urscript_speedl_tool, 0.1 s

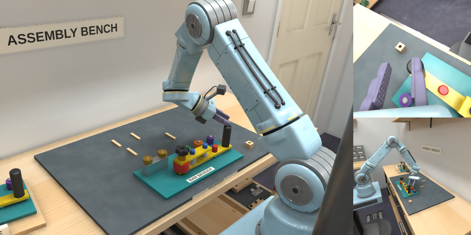R 188 494 979, 87 49 -4, -5 0 -100, 32. Base. Camera 622, 2 44 90, 100 -5 0

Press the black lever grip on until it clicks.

speedl(in_tool([0.161, -0.050, -0.048, 0.00, 0.00, 0.00]), a=5)
rq_move(81)
set_base([0.000, 0.000, 0.00])
